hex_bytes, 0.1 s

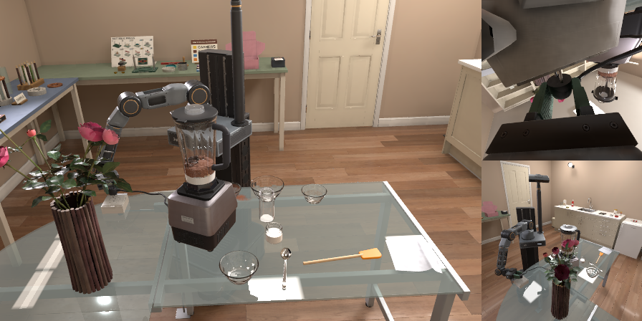R -582 831 1416, 50 5 -86, 86 1 50, 34. Base. Camera 927, -1 45 89, 100 3 0

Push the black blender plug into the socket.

8087FE802800800800FEF800800800
